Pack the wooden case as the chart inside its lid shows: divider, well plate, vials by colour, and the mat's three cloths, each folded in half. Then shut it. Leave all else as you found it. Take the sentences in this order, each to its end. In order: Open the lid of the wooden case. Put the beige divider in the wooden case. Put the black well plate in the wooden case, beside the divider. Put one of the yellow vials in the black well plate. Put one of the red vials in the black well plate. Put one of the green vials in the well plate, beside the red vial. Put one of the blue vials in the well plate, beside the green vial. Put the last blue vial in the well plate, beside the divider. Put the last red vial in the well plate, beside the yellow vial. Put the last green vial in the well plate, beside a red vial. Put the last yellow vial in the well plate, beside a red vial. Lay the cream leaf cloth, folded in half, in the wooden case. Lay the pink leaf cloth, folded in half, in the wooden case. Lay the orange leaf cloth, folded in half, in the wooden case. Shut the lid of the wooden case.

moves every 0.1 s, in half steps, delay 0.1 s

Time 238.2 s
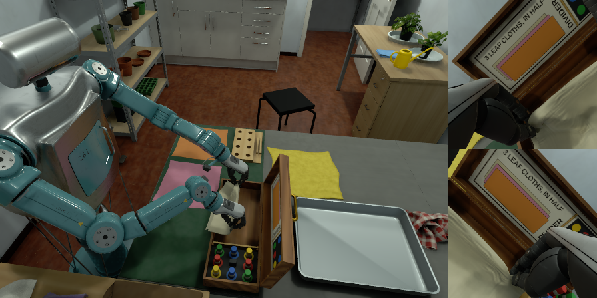C541 R516711395505600499599495488000t513539623i521546624m505550622e426669360 L521711443506600499401506512000t516463625i523451625m505452625e441670497

R517514492500500498500 L515516492
R517514494 L515516492
R517514494500500496500 L513516494500500498500
R517516494 L513516494
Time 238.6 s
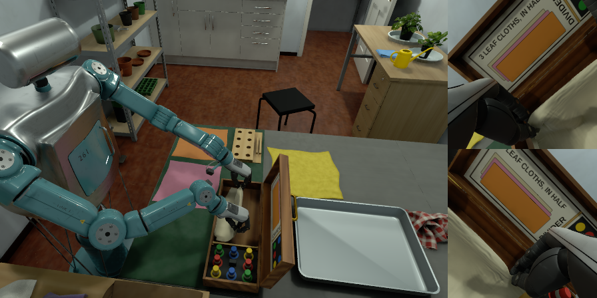C541 R519714393506600499599494488000t513539623i521546624m505550622e427668361 L524714442506600499401506512000t516463625i523451625m505452625e442669494

R515518494500500496500 L513516494500500496500
R515518494 L514518496
R513518494500500496500 L512518497
R514518496 L511518495
